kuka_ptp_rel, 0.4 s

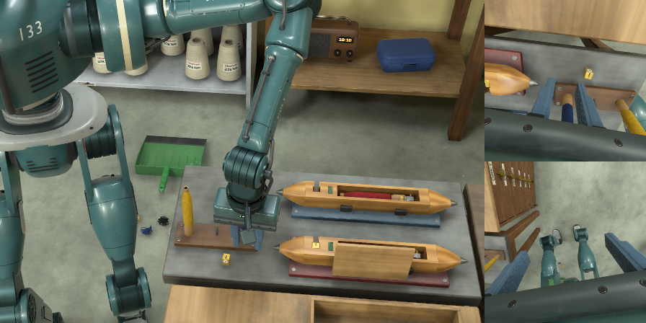R joints 114 27 -89 99 -67 98 -106, 410 -72 322, 0 0 -100, 0 -100 0, 110. L joints -46 117 17 112 98 -58 11, 368 386 71, -6 3 -100, -39 -92 -1, 30. Torso joints 389. Base. Camera 1151 209 1083, -69 15 -71, 20 98 0

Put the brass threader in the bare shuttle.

R: PTP_REL {A1 0.03, A2 -0.02, A3 0.02, A4 0.06, A5 0.02, A6 0.00, A7 0.08}
L: PTP_REL {A1 -1.72, A2 0.95, A3 0.08, A4 5.75, A5 -6.08, A6 5.35, A7 8.05}
